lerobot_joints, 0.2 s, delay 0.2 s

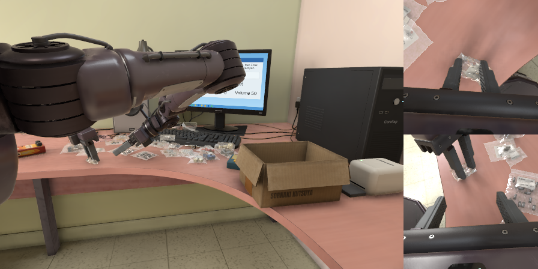R joints 105 57 -126 89 -19 46 -117, 567 -176 55, 12 81 -57, 99 -14 0, 80. L joints 98 3 -104 68 -67 7 -69, 573 -70 16, 17 -17 -97, -73 -69 0, 27. Torso joints 539. Camera -236 -384 321, 96 -10 -26, -10 -99 1
{"right_j1.pos": 105.3, "right_j2.pos": 57.1, "right_j3.pos": -126.2, "right_j4.pos": 88.8, "right_j5.pos": -19.3, "right_j6.pos": 45.6, "right_j7.pos": -117.3, "right_grip.pos": 73, "left_j1.pos": 98.0, "left_j2.pos": 2.6, "left_j3.pos": -104.4, "left_j4.pos": 67.9, "left_j5.pos": -66.6, "left_j6.pos": 7.5, "left_j7.pos": -69.0, "left_grip.pos": 25, "t1.pos": 538.7}

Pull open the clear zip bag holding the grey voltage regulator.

{"right_j1.pos": 105.4, "right_j2.pos": 57.0, "right_j3.pos": -126.2, "right_j4.pos": 88.7, "right_j5.pos": -19.4, "right_j6.pos": 45.8, "right_j7.pos": -117.3, "right_grip.pos": 73, "left_j1.pos": 96.5, "left_j2.pos": 1.4, "left_j3.pos": -102.3, "left_j4.pos": 67.2, "left_j5.pos": -70.1, "left_j6.pos": 2.1, "left_j7.pos": -52.7, "left_grip.pos": 25, "t1.pos": 538.5}
